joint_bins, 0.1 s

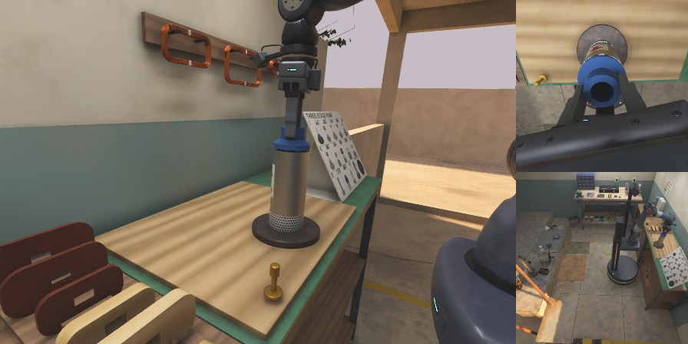R joints 0 18 89 0 74 165, 455 3 234, 0 0 -100, 25 -97 0, 47. Torso joints 492. Base. Camera 237 497 281, 50 -83 -25, -85 -52 4

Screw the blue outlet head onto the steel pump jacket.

128 128 128 128 128 128 94 128 128 128 128
